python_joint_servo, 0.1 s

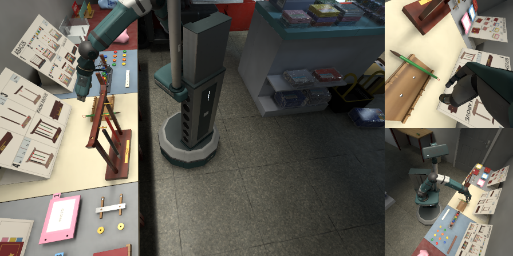R joints -84 23 95 29 -54, 136 590 926, 49 8 -87, -57 78 -26, 11, tips 15 29 125, 15 66 125, 7 43 74. Torso joints 497. Base. Camera -688 690 1576, 41 -44 -80, -69 -72 4
arm.servo_j([-1.474, 0.401, 1.665, 0.511, -0.935])
arm.gripper.move(0.011)
arm.move_thumb(0.015, 0.029, 0.125)
arm.move_index(0.015, 0.066, 0.125)
arm.move_middle(0.007, 0.043, 0.074)
torso.move(0.497)
base.move(0.000, 0.000, 0.000)

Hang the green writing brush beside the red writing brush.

arm.servo_j([-1.530, 0.383, 1.734, 0.460, -1.052])
arm.move_thumb(0.015, 0.028, 0.124)
arm.move_index(0.015, 0.065, 0.125)
